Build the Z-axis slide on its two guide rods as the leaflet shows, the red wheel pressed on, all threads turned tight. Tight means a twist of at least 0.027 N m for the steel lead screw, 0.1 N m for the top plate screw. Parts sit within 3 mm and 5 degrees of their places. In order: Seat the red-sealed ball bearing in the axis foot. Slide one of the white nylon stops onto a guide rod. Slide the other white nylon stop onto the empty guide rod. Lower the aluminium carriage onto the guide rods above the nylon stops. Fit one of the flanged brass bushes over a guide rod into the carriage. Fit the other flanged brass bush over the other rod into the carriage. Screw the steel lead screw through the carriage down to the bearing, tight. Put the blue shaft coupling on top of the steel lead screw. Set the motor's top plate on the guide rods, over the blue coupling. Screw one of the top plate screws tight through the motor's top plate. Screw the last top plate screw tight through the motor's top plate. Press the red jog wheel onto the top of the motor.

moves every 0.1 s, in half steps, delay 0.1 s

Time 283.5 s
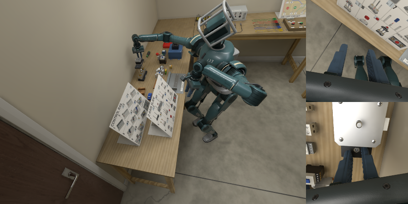C550 R436729582500600497400500494017e508690598 L529693416469595495483500599035e601659372

R500516494e499496498
R499506496
R499506498500500500500
hold
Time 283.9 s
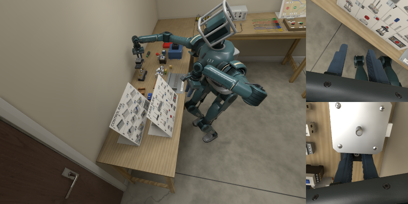C550 R435731581500600500400500494017e508690598 L529693416469595495483500599035e601659372

R499506498499500498483
hold
hold
hold
hold
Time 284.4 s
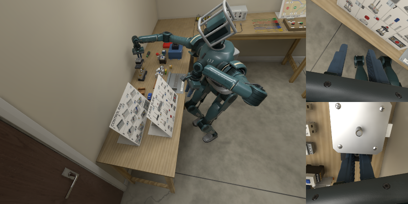C550 R436731581500600500400500494009e507690597 L529693416469595495483500599035e601659372

hold
R499506498500524500500
R499506498500568500500
R499506498500600500500
R499506498502610499500
